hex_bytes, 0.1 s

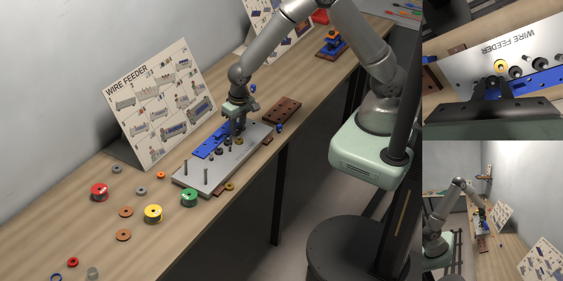R 88 1146 1476, 0 100 0, -76 0 -65, 29. Base. Camera 1201, 0 63 78, 100 0 0

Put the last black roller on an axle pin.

7FF801820800800800FFF800800800
